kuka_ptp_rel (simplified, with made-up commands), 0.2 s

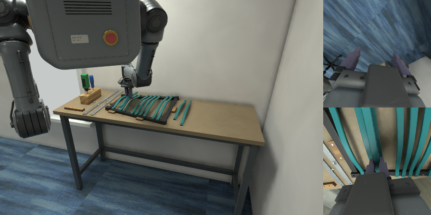R joints 24 -1 -2 66 14 -90 26, 562 -248 87, 0 0 -100, -62 -79 0, 16. L joints -29 -4 9 128 4 -99 -14, 259 294 133, 0 0 -100, 0 -100 0, 94. Torso joints 584. Base. Camera -797 54 641, 84 -34 -42, -38 -93 0

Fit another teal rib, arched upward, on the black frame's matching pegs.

R: PTP_REL {A1 4.97, A2 -2.10, A3 -2.64, A4 -7.64, A5 0.87, A6 2.37, A7 2.64}
R: GRIP(0.5)
L: PTP_REL {A1 -0.07, A2 -0.01, A3 -0.04, A4 0.02, A5 0.00, A6 0.03, A7 0.03}
